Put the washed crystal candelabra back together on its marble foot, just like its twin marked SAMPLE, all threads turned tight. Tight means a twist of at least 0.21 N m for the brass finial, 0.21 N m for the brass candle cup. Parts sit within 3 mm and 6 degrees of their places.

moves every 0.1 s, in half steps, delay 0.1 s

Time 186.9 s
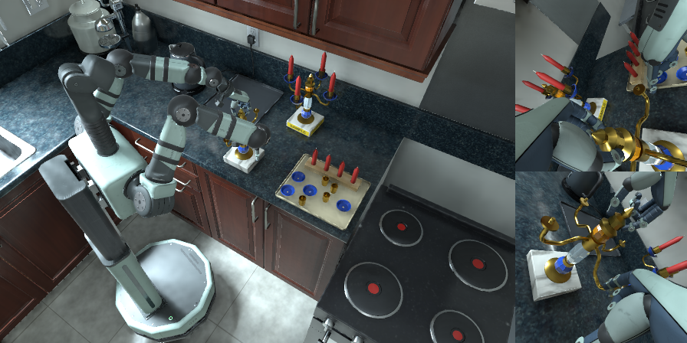C551 R498750479500600500506500600061t513489603i513589604m505537562r491534555e446671443 L482736510497600494404496471016t514481604i512443605m506462564r492465556e389669498

Lt497490498
Lt496490498i503510497
Lt495489498i504510497
Lt495488498i505511497
Lt495487498i504511497
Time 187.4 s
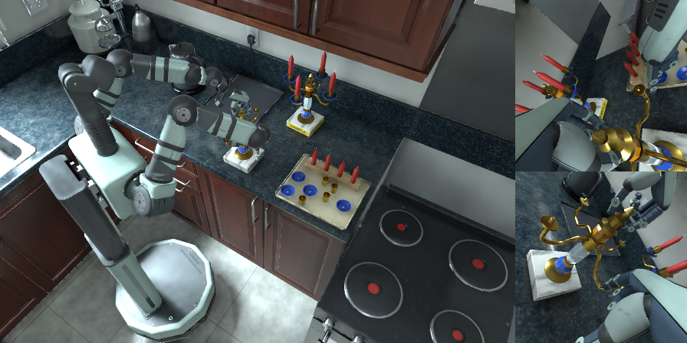C551 R498750479500600500506500600061t513489603i513589604m505537562r491534555e446671443 L482736510497600494404496471015t509481604i516444605m506462564r492465556e389669498

Lt496486499i503512498
Lt498486499i502512497
Lt499487499i500512497
Lt496499500i504500500
Lt495503500i505497500
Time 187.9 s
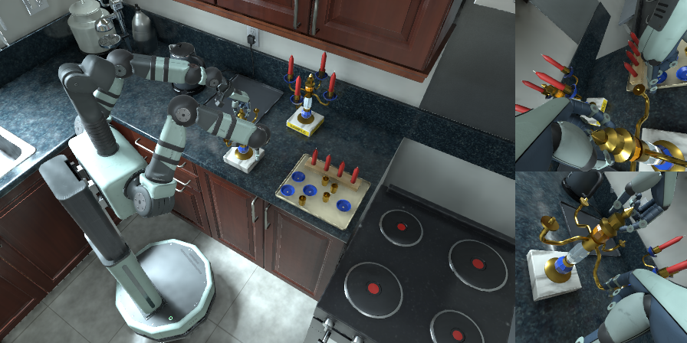C551 R498750479500600500506500600061t513489603i513589604m505537562r491534555e446671443 L482736510497600495404496471008t500476605i525448605m506462564r492465556e389669498

Lt497504500i503496500
Lt503506500i497494500
Lt510507500i489493500
Lt515507500i484494500
Lt513503500i488498500
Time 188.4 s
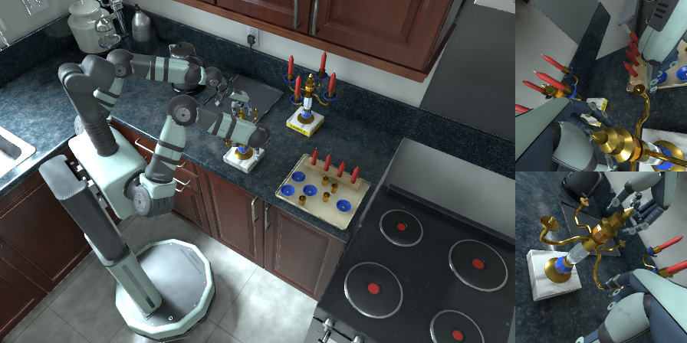C551 R498750479500600500506500600061t513489603i513589604m505537562r491534555e446671443 L482736510497600495404496471019t504483605i521440606m506462564r492465556e389669498

Lt508497499i494504499
Lt503491498i499510498
Lt501487498i501513498
Lt498490498
Li502510498
Lt497490498i503510497
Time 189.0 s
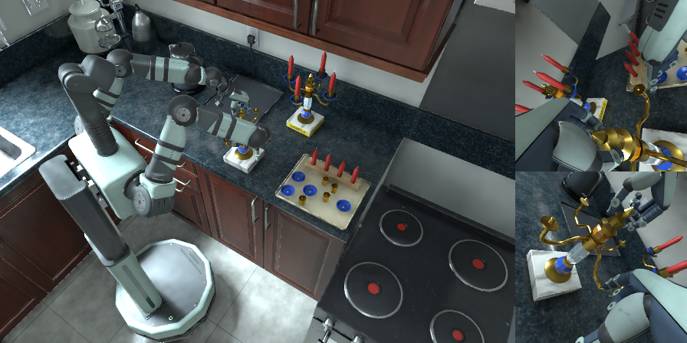C551 R498750479500600500506500600061t513489603i513589604m505537562r491534555e446671443 L482736510497600495404496471016t513481604i512444605m506462564r492465556e389669498

Lt496489498i504510497
Lt495488498i505511497
Lt495487498i505511497
Lt496486498i504512497
Lt497486498i502512497
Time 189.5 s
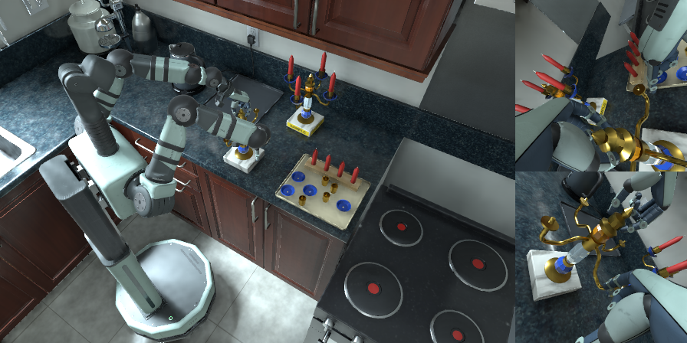C551 R498750479500600500506500600061t513489603i513589604m505537562r491534555e446671443 L482736510497600494404496471013t506479604i520445605m506462564r492465556e389669498

Lt499487499i500512497
Lt495498500i503502500
Lt495502500i504499500
Lt496503500i504497500
Lt500505500i499495500
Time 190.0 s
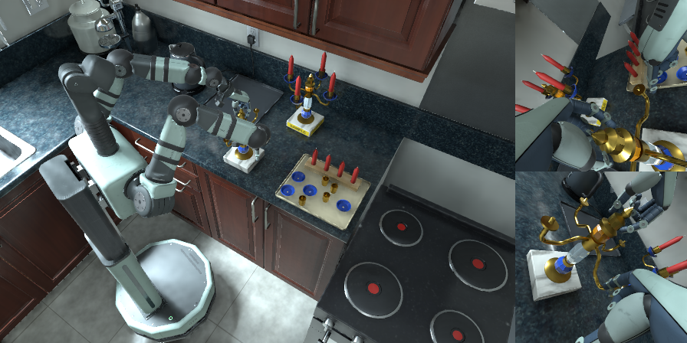C551 R498750479500600500506500600061t513489603i513589604m505537562r491534555e446671443 L482736510497600495404496471010t497477604i527447605m506462564r492465556e389669498

Lt508507500i493493500
Lt514507500i486493500
Lt515505500i486496500
Lt510500500i491501500
Lt505493499i497508499
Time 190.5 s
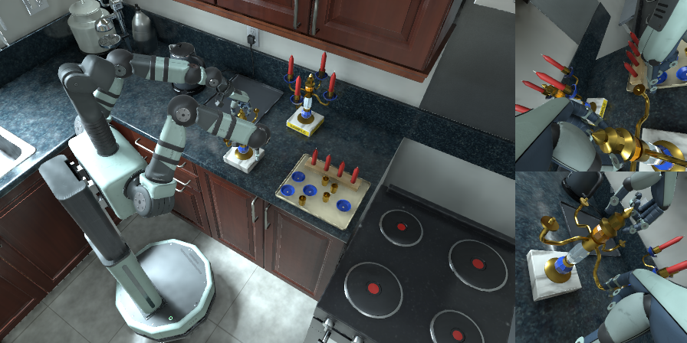C551 R498750479500600500506500600061t513489603i513589604m505537562r491534555e446671443 L482736510498600495404496471022t511485605i514438606m506462564r492465556e389669498

Lt502488498i501512498
Lt498489498i502512498
hold
Lt497490498i502510498
Lt496489498i503510497
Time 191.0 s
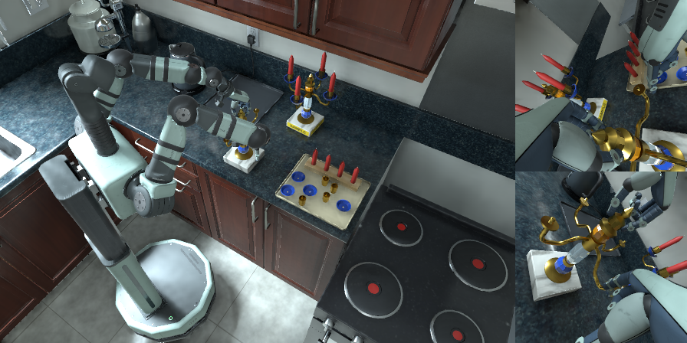C551 R498750479500600500506500600061t513489603i513589604m505537562r491534555e446671443 L482736510498600494404496471015t512481604i513444605m506462564r492465556e389669498

Lt496489498i505510497
Lt495488498i505511497
Lt496487498i504512497
Lt497486499i503512497
Li501512497
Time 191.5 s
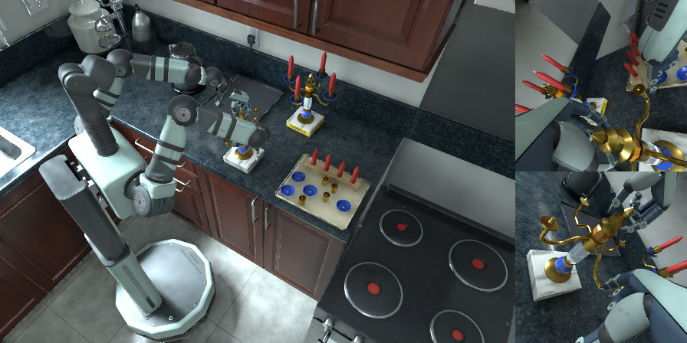C551 R498750479500600500506500600061t513489603i513589604m505537562r491534555e446671443 L482736510497600495404496471012t504479604i521446605m506462564r492465556e389669498

Lt496497500i504502500
Lt496500500i504500500
Lt494502500i504498500
Lt497503500i501497500
Lt504506500i495494500
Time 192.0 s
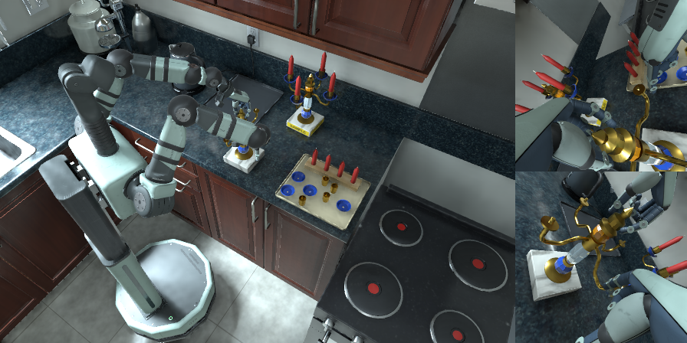C551 R498750479500600500506500600061t513489603i513589604m505537562r491534555e446671443 L482736510497600495404496471011t496478605i528446605m506462564r492465556e389669498

Lt513507500i488493500
Lt517506500i485494500
Lt513502499i489498500
Lt506496499i495505499
Lt502490498i500511498
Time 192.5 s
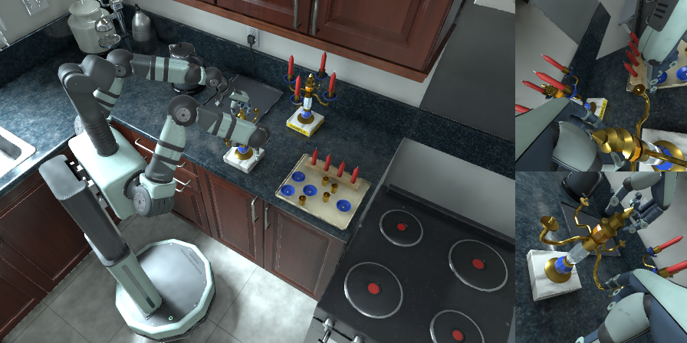C551 R498750479500600500506500600061t513489603i513589604m505537562r491534555e446671443 L482736510497600495404496471021t513484604i513439606m506462564r492465556e389669498

Lt501488498i502513498
Lt498490498
Lt497490498i502510498
Lt496490498i503510497
Lt496489498i504510497
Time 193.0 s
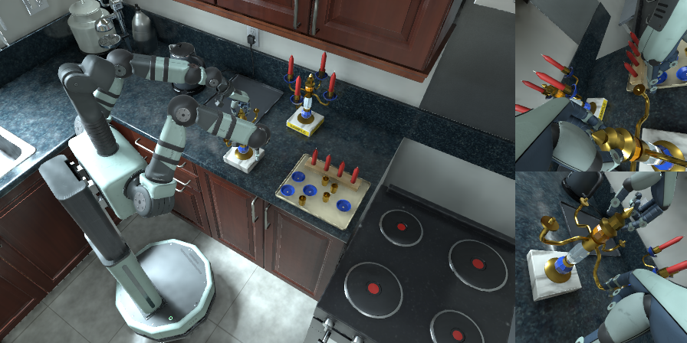C551 R498750479500600500506500600061t513489603i513589604m505537562r491534555e446671443 L482736510498600495404496471015t512481604i513444606m506462564r492465556e389669498

Lt495488498i504511497
Lt495487498i504511497
Lt496486498i504512497
Lt497486499i502513497
Li500512497
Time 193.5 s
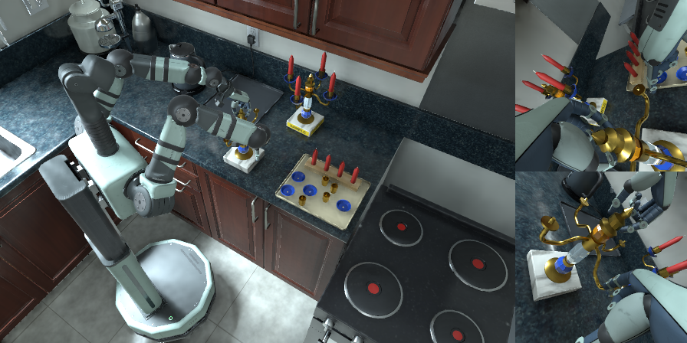C551 R498750479500600500506500600061t513489603i513589604m505537562r491534555e446671443 L482736510497600495404496471011t503478604i523446605m506462564r492465556e389669498

Lt496499500i503501500
Lt495502500i504498500
Lt496503500i503497500
Lt501506500i498495500
Lt509507500i491493500
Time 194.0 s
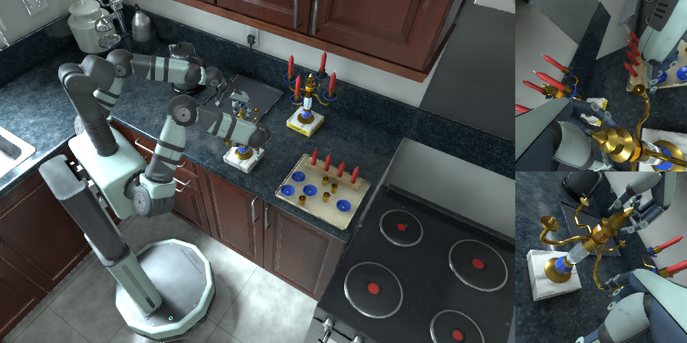C551 R498750479500600500506500600061t513489603i513589604m505537562r491534555e446671443 L482736510497600495404496471012t496478604i528446605m506462564r492465556e389669498

Lt516507500i486493500
Lt515505500i487496500
Lt509499499i492502499
Lt504492499i498509499
Lt501487498i501513498
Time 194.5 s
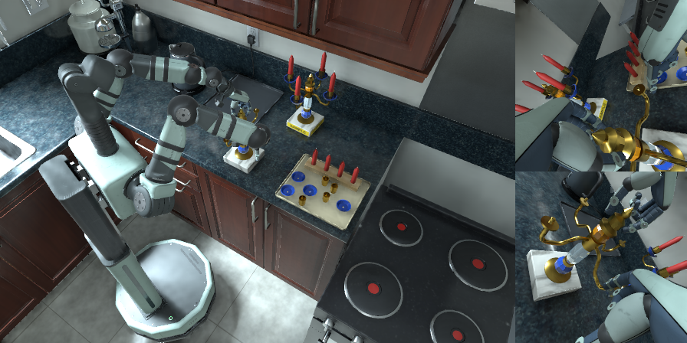C551 R498750479500600500506500600061t513489603i513589604m505537562r491534555e446671443 L482736510498600495404496471020t514484604i512440605m506462564r492465556e389669498

Lt498489498i502511498
hold
Lt497490498i503510497
Lt496490498i504510497
Lt495489498i504511497
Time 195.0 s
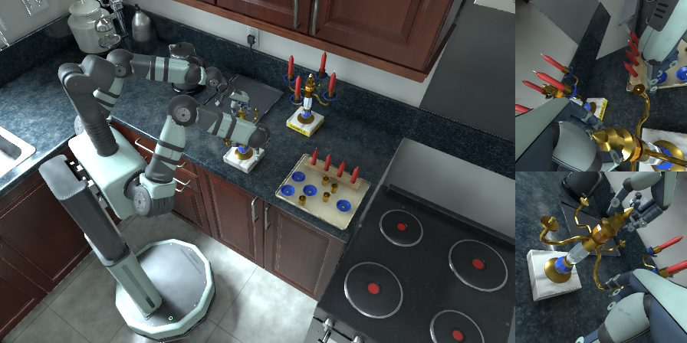C551 R498750479500600500506500600061t513489603i513589604m505537562r491534555e446671443 L482736510497600495404496471015t512481604i514444605m506462564r492465556e389669498

Lt495488498i504511497
Lt496487499i504512498
Lt497486499
Li501513497
Lt496498500i504503500
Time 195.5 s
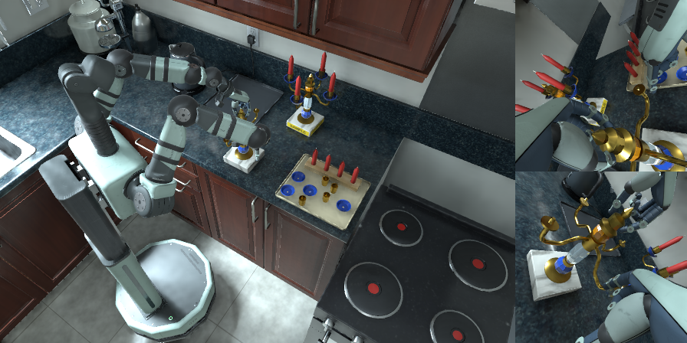C551 R498750479500600500506500600061t513489603i513589604m505537562r491534555e446671443 L482736510497600495404496471010t501477604i523446606m506462564r492465556e389669498

Lt496502500i505500499
Lt495503500i504498499
Lt499505500i500496500
Lt507507500i494493500
Lt514507500i487493500
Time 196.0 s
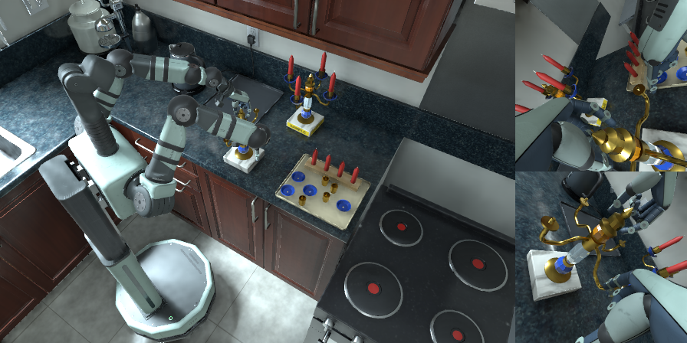C551 R498750479500600500506500600061t513489603i513589604m505537562r491534555e446671443 L482736510497600495404496471014t497480604i528444605m506462564r492465556e389669498

Lt516506500i485495500
Lt511501499i490500500
Lt505495499i496506499
Lt502489498i501512498
Lt501488498i502512498
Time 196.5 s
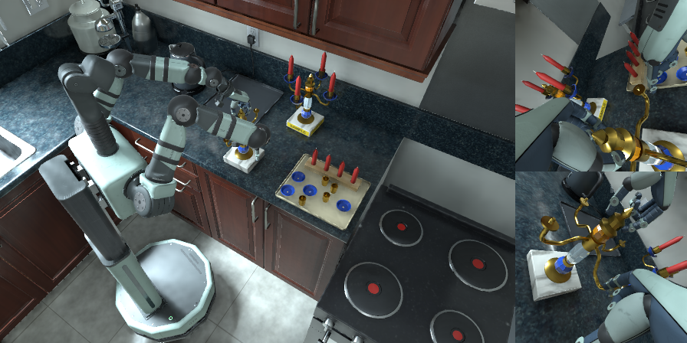C551 R498750479500600500506500600061t513489603i513589604m505537562r491534555e446671443 L482736510498600495404496471018t514482604i512442605m506462564r492465556e389669498

Lt498490498
Lt497490499i502510498
Lt496490498i503510497
Lt495489498i504511497
Lt495488498i505511497
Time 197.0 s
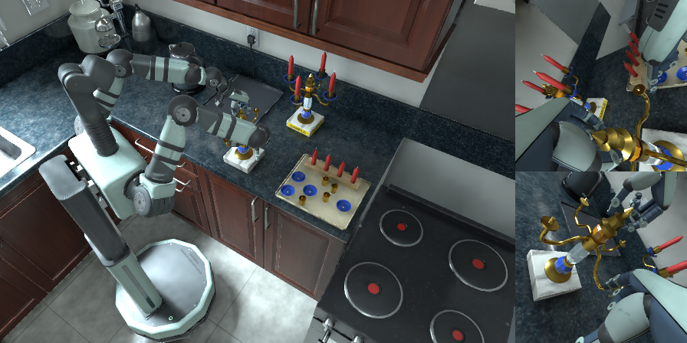C551 R498750479500600500506500600061t513489603i513589604m505537562r491534555e446671443 L482736510497600495404496471015t511481604i515444605m506462564r492465556e389669498

Lt495487498i504512497
L496500499t496486499i503512497
Li501513497
Lt500487499i500512497
Lt496500500i504501500
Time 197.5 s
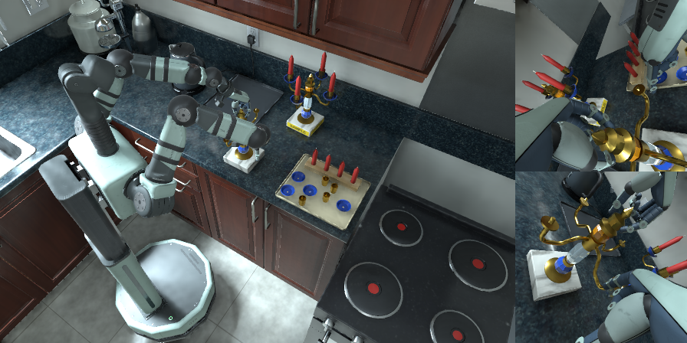C551 R498750479500600500506500600061t513489603i513589604m505537562r491534555e446671443 L482736510497600495404496471009t501476604i524447605m506462564r492465556e389669498

Lt495503500i505497500
Lt497504500i503496500
Lt503506500i497494500
Lt511507500i489493500
Lt515507500i484494500
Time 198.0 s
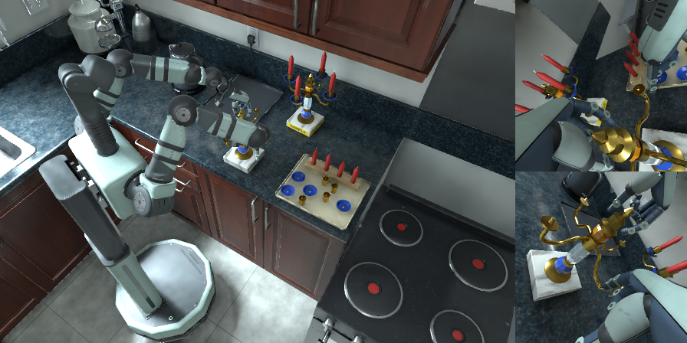C551 R498750479500600500506500600061t513489603i513589604m505537562r491534555e446671443 L482736510497600495404496471016t499481605i526443605m506462564r492465556e389669498

Lt514503499i488498500
Lt508497499i494503499
Lt503491499i499510499
Lt501488498i501513498
Lt498489498
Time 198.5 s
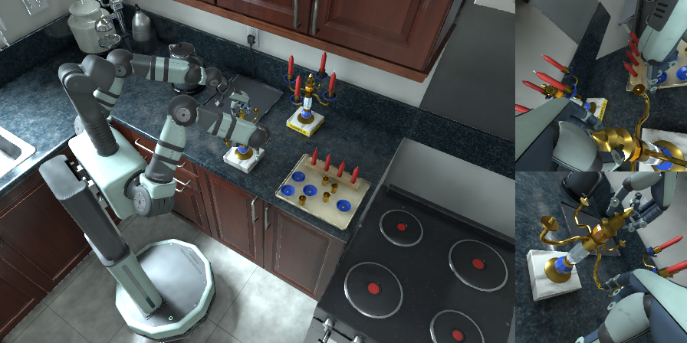C551 R498750479500600500506500600061t513489603i513589604m505537562r491534555e446671443 L482736510497600495404496471016t514482604i512443605m506462564r492465556e389669498

Lt497490498i502510498
Lt496490498i503510497
Lt495489498i504510497
Lt495488498i505511497
Lt496487498i505511497
Lt496487498i504512497
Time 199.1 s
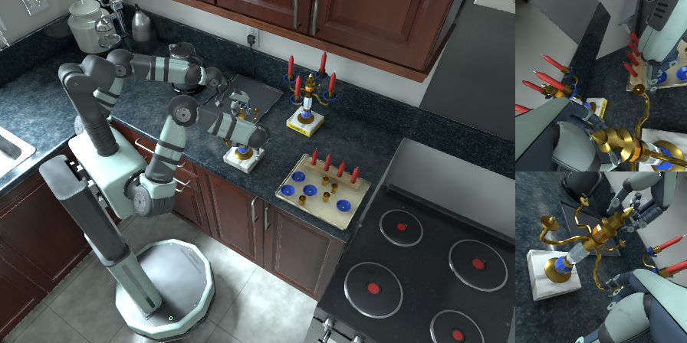C551 R498750479500600500506500600061t513489603i513589604m505537562r491534555e446671443 L482736510497600494404496471015t508480604i517444605m506462564r492465556e389669498

Lt498487499i502513497
Lt499487499
Lt496499500i503502500
Lt495502500i504499500
Lt496504500i504497500
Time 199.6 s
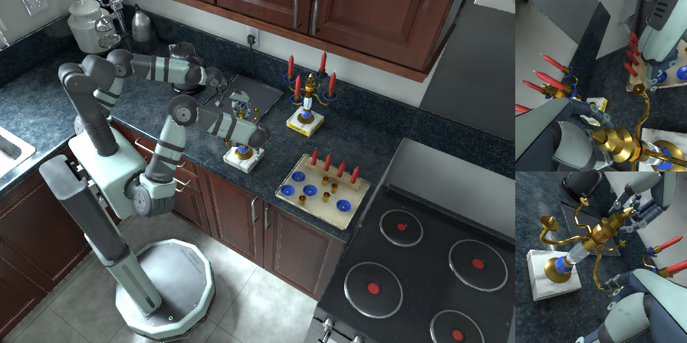C551 R498750479500600500506500600061t513489603i513589604m505537562r491534555e446671443 L482736510497600495404496471008t499475604i525448605m506462564r492465556e389669498

Lt501505500i500495500
Lt508507500i492493500
Lt515507500i486493500
Lt515505500i486496500
Lt510500500i491501500
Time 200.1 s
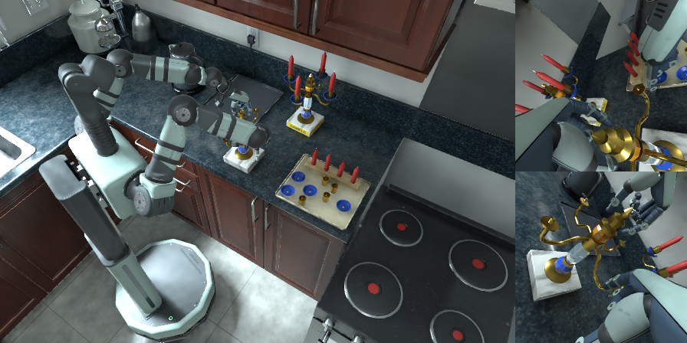C551 R498750479500600500506500600061t513489603i513589604m505537562r491534555e445671443 L482736510497600495404496471020t504483604i521440606m506462564r492465556e389669498

Lt504493499i497508499
Lt502488498i501512498
Lt498489498i502512498
Li502510498
Lt497490498
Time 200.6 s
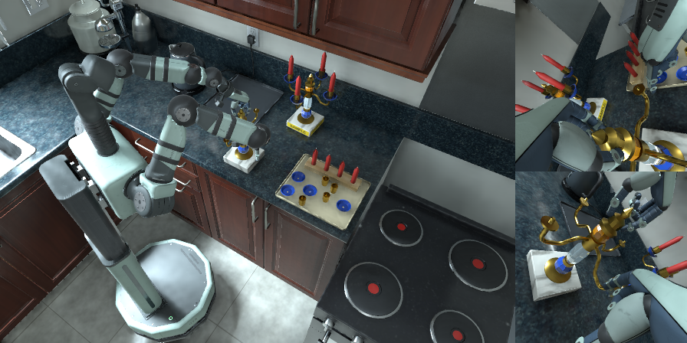C551 R498750479500600500506500600061t513489603i513589604m505537562r491534555e446671443 L482736510497600494404496471016t514481604i513443605m506462564r492465556e389669498

Lt496490498i503510497
Lt495489498i504510497
Lt495488498i505511497
Lt496487498i505512497
Lt497486499i504512497
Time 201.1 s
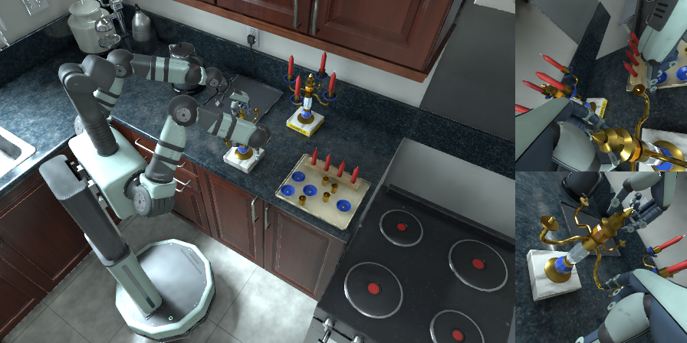C551 R498750479500600500506500600061t513489603i513589604m505537562r491534555e446671443 L482736510497600494404496471015t507480604i517445605m506462564r492465556e389669498

Lt498486499i501512497
Lt495497500i503503500
Lt495500500i503500500
Lt495503500i505498500
Lt498504500i502497500
